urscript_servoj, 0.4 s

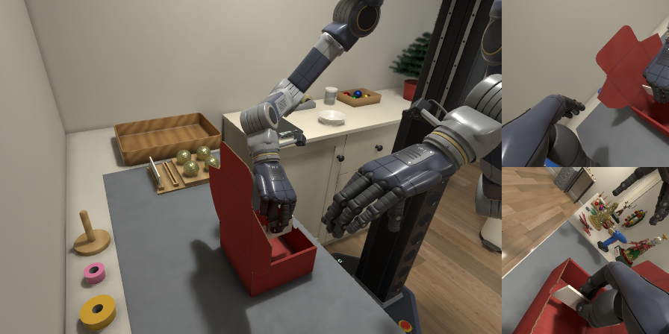R joints 10 42 -57 70 62 -58 -54, 508 83 93, 16 10 -98, 6 99 11, 0, tips 15 38 124, 24 53 126, 7 54 125, -10 43 56, -22 42 51. L joints 60 25 -43 117 35 -83 -16, 489 278 245, 26 0 -97, -93 26 -25, 96, tips 15 12 123, 21 -106 124, 4 -106 125, -13 -107 122, -28 -104 102. Torso joints 680. Base. Camera 812 503 545, -42 -75 -51, -88 48 3
servoj([0.1786, 0.7263, -0.9982, 1.2139, 1.0735, -1.0203, -0.9441]) # right
rq_move(255) # right
set_thumb([0.015, 0.038, 0.124]) # right
set_index([0.024, 0.053, 0.126]) # right
set_middle([0.007, 0.054, 0.125]) # right
set_ring([-0.010, 0.043, 0.056]) # right
set_little([-0.022, 0.042, 0.051]) # right
servoj([1.0492, 0.4363, -0.7428, 2.0352, 0.6182, -1.4458, -0.2803]) # left
rq_move(0) # left
set_thumb([0.015, 0.012, 0.123]) # left
set_index([0.021, -0.106, 0.124]) # left
set_middle([0.004, -0.106, 0.125]) # left
set_ring([-0.013, -0.107, 0.122]) # left
set_little([-0.028, -0.104, 0.102]) # left
set_torso([0.680])
set_base([0.000, 0.000, 0.0000])

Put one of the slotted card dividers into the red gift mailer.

servoj([0.1471, 0.6679, -0.9850, 1.0834, 1.1078, -0.9142, -1.0837]) # right
set_thumb([0.016, 0.046, 0.122]) # right
set_index([0.023, 0.048, 0.124]) # right
set_middle([0.006, 0.051, 0.124]) # right
set_ring([-0.010, 0.043, 0.055]) # right
set_little([-0.021, 0.041, 0.051]) # right
set_base([0.000, 0.000, -0.0003])
